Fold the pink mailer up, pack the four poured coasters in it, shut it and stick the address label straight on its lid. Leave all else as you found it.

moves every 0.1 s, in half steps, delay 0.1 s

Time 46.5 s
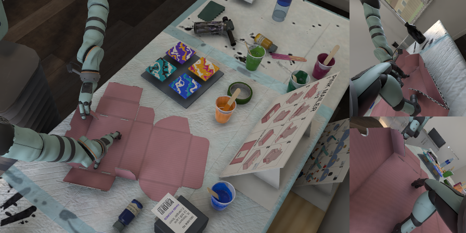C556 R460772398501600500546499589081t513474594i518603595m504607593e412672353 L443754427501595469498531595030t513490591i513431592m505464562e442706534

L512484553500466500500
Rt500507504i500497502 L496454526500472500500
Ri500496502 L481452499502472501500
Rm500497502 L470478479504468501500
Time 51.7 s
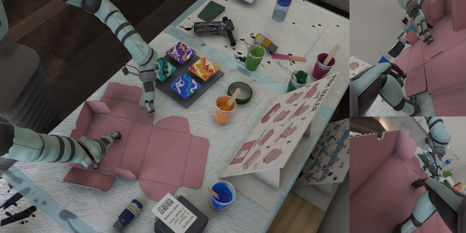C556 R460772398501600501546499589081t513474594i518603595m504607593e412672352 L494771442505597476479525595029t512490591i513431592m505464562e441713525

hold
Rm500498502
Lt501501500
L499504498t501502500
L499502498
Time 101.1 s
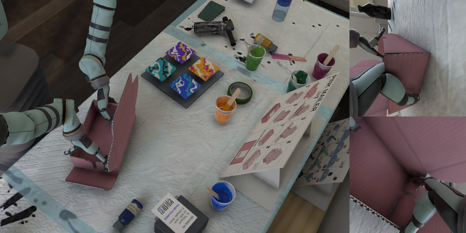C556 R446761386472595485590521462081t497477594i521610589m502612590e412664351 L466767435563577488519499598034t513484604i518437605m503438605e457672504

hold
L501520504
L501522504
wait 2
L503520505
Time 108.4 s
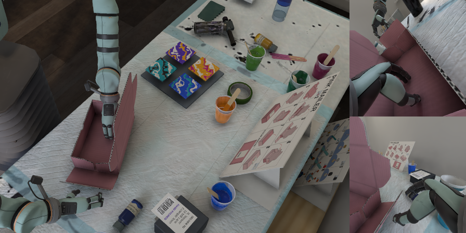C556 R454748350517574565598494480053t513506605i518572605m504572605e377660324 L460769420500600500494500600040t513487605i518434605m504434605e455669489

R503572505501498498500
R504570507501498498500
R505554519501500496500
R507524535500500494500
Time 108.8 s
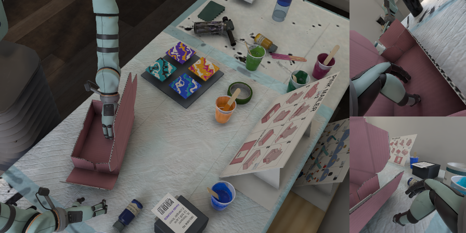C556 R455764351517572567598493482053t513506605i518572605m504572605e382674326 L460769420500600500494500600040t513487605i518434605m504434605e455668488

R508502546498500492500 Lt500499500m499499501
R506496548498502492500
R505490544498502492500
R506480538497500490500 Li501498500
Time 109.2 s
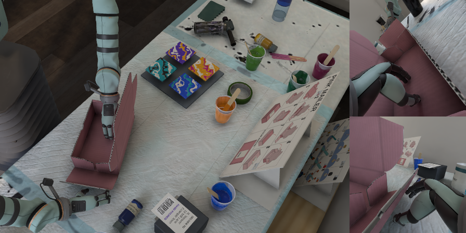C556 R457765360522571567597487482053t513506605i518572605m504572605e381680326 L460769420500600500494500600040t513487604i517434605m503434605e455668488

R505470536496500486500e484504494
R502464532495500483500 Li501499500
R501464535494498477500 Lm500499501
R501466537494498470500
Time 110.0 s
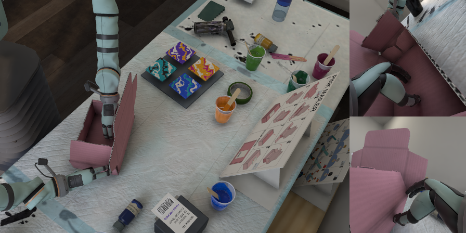C556 R458753375544564563587453488054t513506605i517573605m504572605e373687324 L460769419500600500494500600041t513487604i518433605m503434605e455668488

R497492519485478475500
R498494515484476477500 Li500501500
R498496515484476479500
R497496513483476482500 Lt500497500
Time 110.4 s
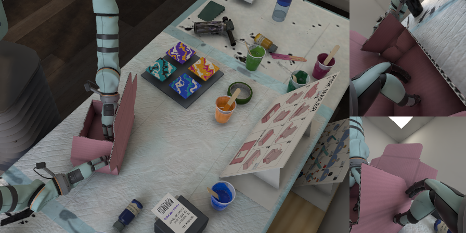C556 R458752378545563564577437508054t512506605i518573605m504572605e375689325 L460769419500600499494501600040t513488604i518434606m503434605e455669489

R499496511483476482500t501500499i500499500
R499496511483474482500 Li499501500
R497498511481474484500
R499498511480474487500
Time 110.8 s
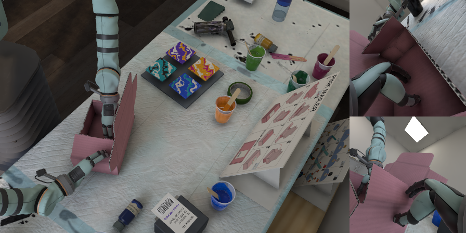C556 R457751380542564564564429530054t513506604i518573605m504572605e378688327 L460769419500600500494500600041t513488604i518434605m503434605e455668488

R498500509480472489500i500499500 Li500502500
R498500509483470490500
R499500511483470492500
R499500511482470494500
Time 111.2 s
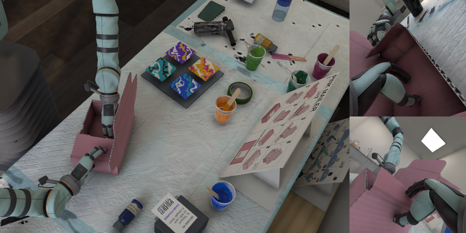C556 R456752382535569563548429552054t513506604i518573605m503573605e383686329 L460769419500600500494500600040t513488604i518434605m503435605e455668488

R498502509482470494500e538480519 Lt500496500m501498501
R498502509480470495500
R501502510478470495500t500500501
R499504511479472497500
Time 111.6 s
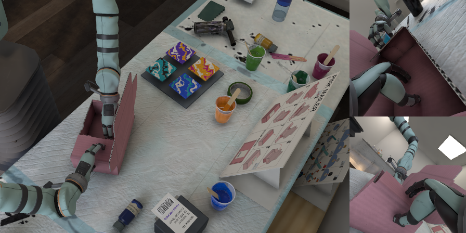C556 R455753384525577559530436570054t513506604i518572605m503573605e390682332 L460769419500600500494500600040t513487604i518434605m504434605e455668488

R499504511477474498500 Li499503500
R498506509473476499500
R498504509477482500500
Ri500499501
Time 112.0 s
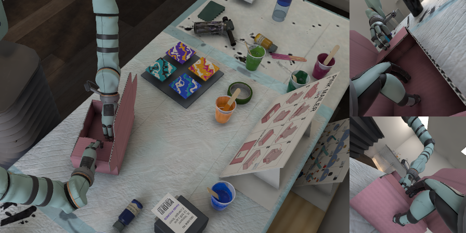C556 R455755385516586549514449585054t513506605i518572605m503573605e397678336 L460769420500600500494500600040t513487605i518434605m504434605e455668488

Lt499496500m500499501
Rm500499501
R501500502i500501500
R501504502492500502500t500506500i500497500m500498500 Li500503500
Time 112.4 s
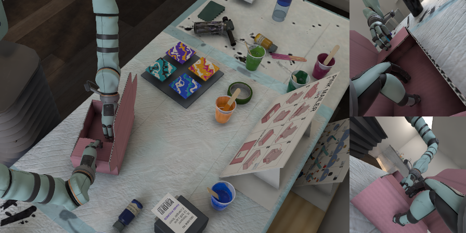C556 R454755385515587547513451586054t513506605i517572606m503572606e398676337 L460769419500600500494500600040t513487605i517434605m503434605e455668488

R501512504478500504500
R503516503472502503500t500506499m500498499
R502514501476502502500t500505499i500496499m500497499
R502512501478502502500t500505500i500495500m500496500
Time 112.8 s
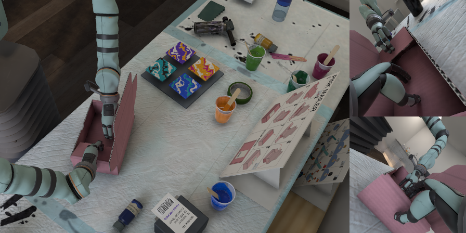C556 R455758385514593533514465592047t513511604i517570606m503571605e399673338 L460769420500600500494500600040t513487605i517434605m503434605e455668488

R504512499480502501500t500504500i500494499m500496500
R504510499481502499500t500504500m500496500
R501510498481502497500t500505500i500495500m500496500
R501508498483502496500i500496500m500496500
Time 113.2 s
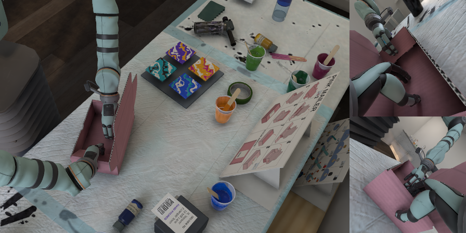C556 R455760384515597519516479596038t513515604i518566605m503566605e401669339 L460769420500600500494500600040t513487605i517434605m503434605e455668488

R499506498486502495500t500505500i500495500
R501506498486502493500i500495500m500497500 Li501503500
R501508496486502493500t500505499m500497500 Lm500498500
R501508496485502491500t500505499i500495500m500496500 Lt499495499
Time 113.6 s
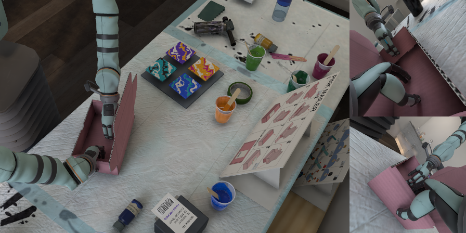C556 R456762383520598508516489598030t513520604i518562605m504562605e402666340 L460769420500600500494500600040t513487605i518434606m504434605e455668488

R499506496487502489500i500495499m500496500
R501506496487502489500t500505499i500495499m500496499
R501506496489502490500t500505499i500494499m500496499
Rt500505499i499494499 Lt499497500m500499500
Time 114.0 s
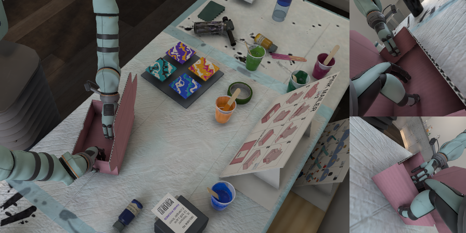C556 R456764382527596498517497598022t514525603i518559605m504559605e401666339 L460769420500600499494501600039t513486604i518434605m504433605e455669489

Rt500505499i499493499m500496500 Li500504499
R500498500t500506498i499492498m500496499 L500498500500500500500t499498500m500500501
Rt500507498i500491498m500495499
Rt501509498m500495499 Lt500500501i500499500m500501500
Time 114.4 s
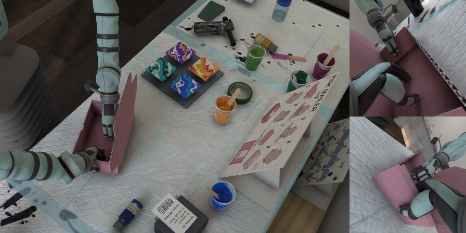C556 R456764382529596497518498598019t513526603i517557605m504557605e401665339 L460769419500600499493501600036t512484604i518437605m504433606e455669489

R498498501t501511497i500492498 Lt501502501m500501500
Rt501512497i499491498m500495499 Lt501503501i500497501
Rt502513496i499490498 Lt501504500
Rt502514495i499489497m500494498 Lt501505500
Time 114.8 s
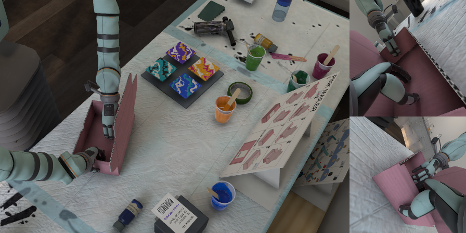C556 R456764381528596497518498598017t513527603i518556605m503556605e401665339 L460769419500600499494501600036t512484605i518435605m504434605e455668489

Rt502516495i500488497m500493498
R499500502498500494500t502517494i500488496 Lt501504500
R496506501493500481500 Lt501504500
R494506500492500477500t503519493i499487496m500493498
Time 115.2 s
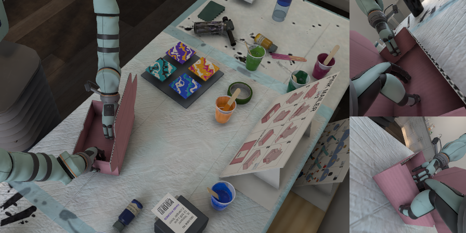C556 R456764381532595496517498598014t513527603i518555605m503554605e400666338 L460769419500600499494501600040t513487604i518434606m504434605e455668489

R496504501495500487500t503520492i499487496m500493497
hold
Rt504520491i500485495m501492496
Rt505521491m501492497 Lt500499500
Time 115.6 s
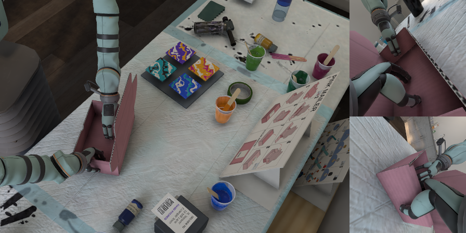C556 R456765381540591493517500598011t512529603i517553604m503553605e396669335 L460769419500600499494501600042t513489604i518434606m504435605e455669489

hold
Rt505522490i499485494m500492497
Rt500504501i500491499m500491499
Rt502513498i499484493m501484491 Lt500498500
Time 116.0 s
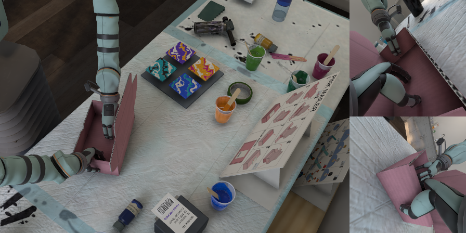C556 R456765381540591493517500598010t512530603i517552604m503552605e396669335 L460769419500600499494501600042t513489604i518434606m504435605e455669489

Lm499499500
Rm500487491 Lt499498500
Rt502517496i500488494m498490493
R498500499t502517496m498491494 Lm501500500
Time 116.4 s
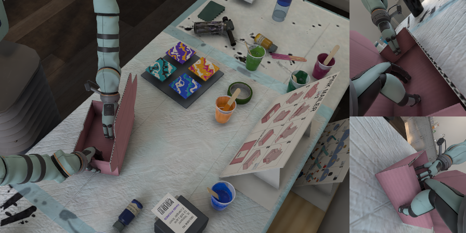C556 R456765382540591493517500598009t512526605i517548603m505548603e396669335 L460769420500600499494501600040t513487604i518434606m503434605e455668489

Ri500488494m500491495 Lt499499500
hold
hold
hold
R496504501499500488500
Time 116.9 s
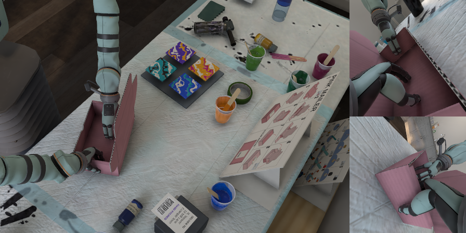C556 R456765381540591493518500598009t512527606i518548603m505548602e396669335 L460769420500600499494501600040t513487604i518434606m504434605e455668489

R494508502495500474500
R494510502494500470500 Lm499500500
R494512500497500472500 Lt499500500
R496512499498500478500
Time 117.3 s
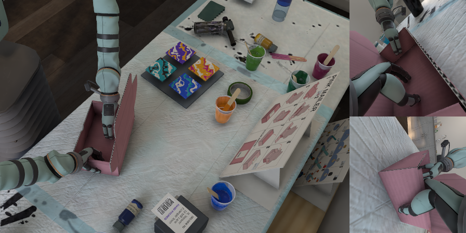C556 R456765381553584490518501598008t511526606i518547602m505547602e389677330 L460769420500600499494501600040t513487604i518434606m504434605e455668489

R496512501498500484500
R496514501496498486500
R498516501497498488500m500493496
R498516499499498490500t502515497i499490495m499492495
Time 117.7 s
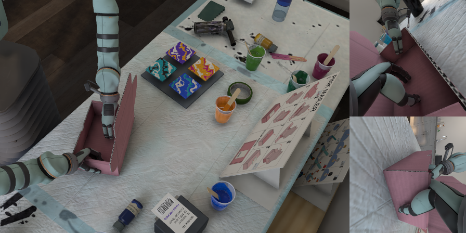C556 R456766381562577488519501598004t511527606i518543601m505544601e382684328 L460769420500600499494501600040t513487604i518434606m503434605e455669489

Rt502514497i499489493m499490493
Rt502514498i498488493
R498516499t502513497i498488492
Rt502513498i499487492 Lt499502500
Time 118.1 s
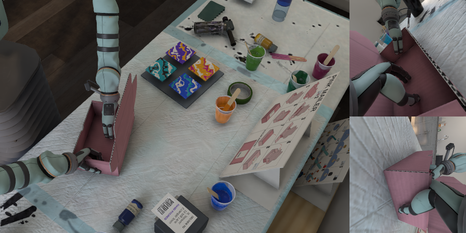C556 R456766382562577487519501598004t511526606i517542600m504543600e382684328 L460769420500600499494501600039t513486604i518434606m503434605e455669489

hold
Rt501510498i499490494m499493495
Rt500504499i499497498m500498498
Rt500500499i500501500m500501500 Lt500502500
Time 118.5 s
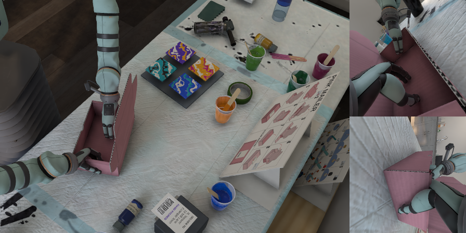C556 R456766382562577487519501598004t511525607i517542600m505542600e382684328 L460769420500600499494501600039t512486604i518434606m503434605e455669489

Rt500499499i502502500m500502500 Lt500503500
Rt500498500i501502500m500502500
Rt501498500i501502500m500502500 Lt501503501
Rt501495500i501507502m501507502
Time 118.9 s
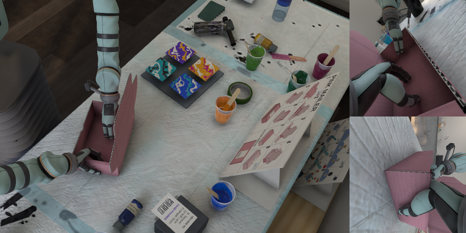C556 R456766381562577487519501598009t510523606i518545600m505545600e382684328 L460769420500600499494501600040t512487604i518434606m503434605e455669489

Rt502489498i500517504m500515504
Rt502488497i500520504m499517504
Rt502490497i499515503
Rt501499499i499507501m499505501 Lt501502500
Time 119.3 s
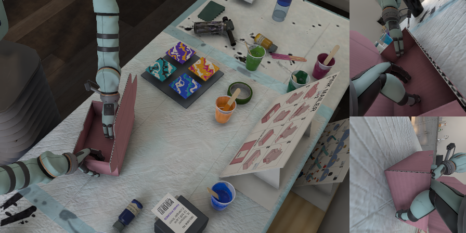C556 R456766381562577487519502598035t512513605i519562604m505560604e382685328 L460769420500600499494501600040t512487605i518434606m503434605e455668489

Rt500503501i499500501m499501501
Rt500505501i500498500
Ri500497500
Lt500502499
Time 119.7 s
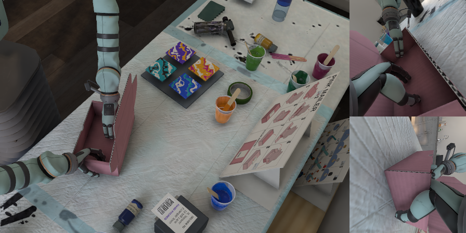C556 R456766381562577487519502598036t513515605i518564605m504562605e382685328 L460769420500600499494501600040t513487605i518434606m503434605e455668489

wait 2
R498516499
R498520499 Lt501501500
R498520499 Lt501500501m501501500
R498520499
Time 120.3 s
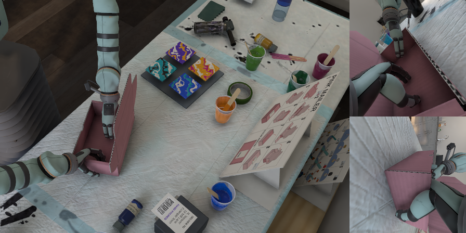C556 R456767381562577487519502598034t513516605i518562605m503562605e382685328 L460769420500600499494501600041t513488604i518434606m503434605e455669489

R498520499
R498520499
hold
Lt500501500
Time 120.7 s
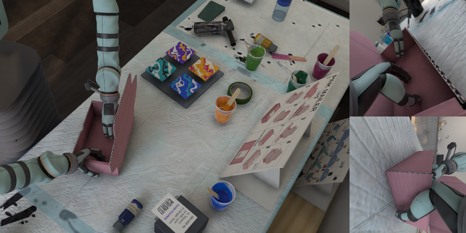C556 R455767381561578486520502598034t513516605i518562605m503562605e383685328 L460769420500600499494501600040t513487605i518434606m504435605e455669489

hold
hold
R500522500
R500524500
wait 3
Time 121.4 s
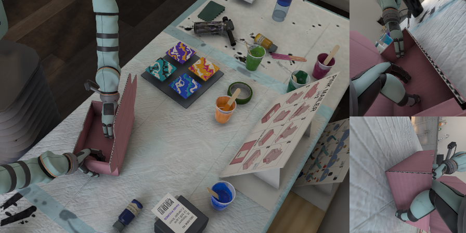C556 R455767381561578486520502598034t513516605i518562605m503562605e383684328 L460769420500600499494501600040t512487605i518434606m504435605e455669489

R498510499 L501460496
R496498501503494487500 L501418496
R497482505506494500500 L498402499t501500500
R494468502506496515500 L495400503500498500500t500499500
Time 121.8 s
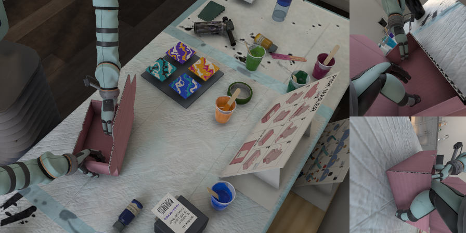C556 R455767381561578487519501598034t513516605i518562605m503562605e383684328 L461761420500600499494501600040t513488605i518434606m504435605e454660489

R494458502507498525500 L492406518494492500500
R496454501508500531500 L486416533487484499500
R501452502507500533500 L484434541483478498500
R502450499505500534500 L482452544481476497500
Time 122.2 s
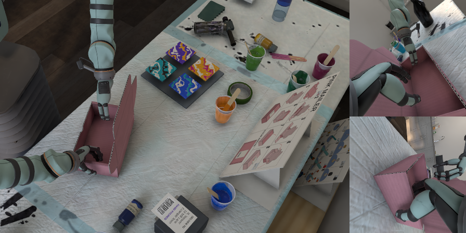C556 R454760381546588493517499599034t513516605i518562605m503562605e391667331 L459741422502600495487506599040t513487605i518434606m504435605e453644497

R501450496507506533500e530450529 L480460544481476497500e504512588
R498450494508512529500e526440535 L481464540481476499500
R495458489510520522500e518442530 L486478524489484499500
R496464486509528512500
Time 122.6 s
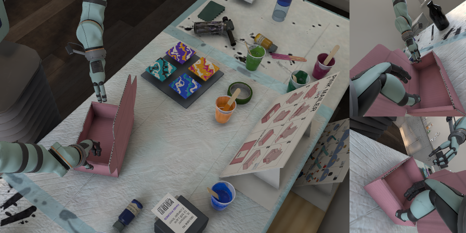C556 R453750380524597496521499598034t513516605i518562605m503562605e398651338 L455731431506598481470520593039t513487605i518434606m504435605e453645517

R494476485510532506500
R494480485509534502500
R494482485508534500500
R495482487508534500500
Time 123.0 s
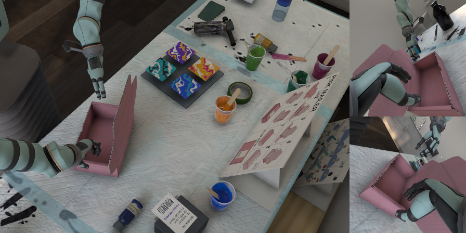C556 R452744377517598499544493590034t513516605i518562605m503562605e393647336 L455730432507598480467521592039t513487605i518434606m504435605e453645518

R495482489508534500500 L499498502498500501500
R495482489508532498500
R495484487508532498500
R495484487508534498500
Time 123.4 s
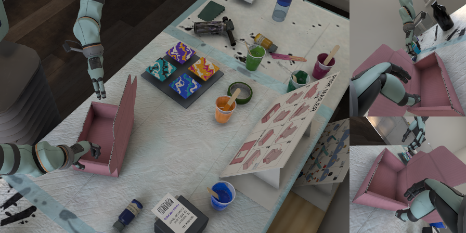C556 R452741374518598501565488575034t513516605i518562605m503562605e385648331 L455730432507598479467522592039t513487605i518434606m504435605e453645519

R493484487508534500500
R493482487508534500500
R495482487508534498500
R495482487508532498500
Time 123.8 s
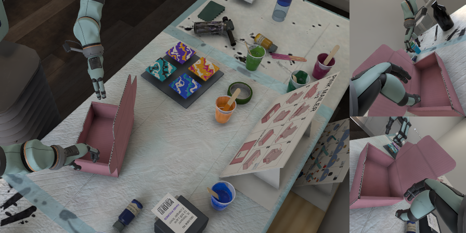C556 R451737371518598502582484554034t513516605i518562605m503562605e376652326 L455730432507598479467522592039t513487605i518434606m504435605e453646519

R495482487508532498500
R493484489508534498500
R493484489508534498500
R495484489506530498500
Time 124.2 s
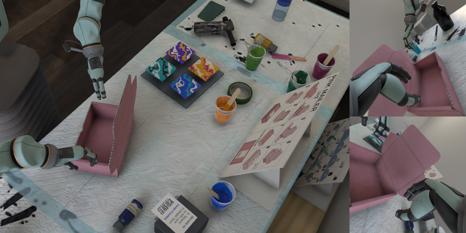C556 R450734368520598503593480531034t513516605i518562605m503562605e369656322 L455730432507598479467522592039t513487605i518434606m504435605e453646519

R496488493504518499500
hold
hold
hold
